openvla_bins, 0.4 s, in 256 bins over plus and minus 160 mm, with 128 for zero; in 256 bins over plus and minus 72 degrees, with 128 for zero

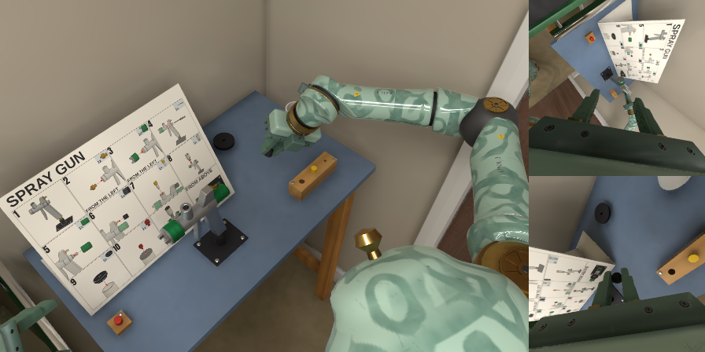R 13 -60 1026, -48 41 77, 87 14 47, 17. L -272 201 584, 17 -18 97, -19 -97 -15, 60. Base. Camera 905, 0 -63 -78

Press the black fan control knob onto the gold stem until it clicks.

105 126 74 79 138 154 0 128 128 128 128 128 128 139 128 128 128
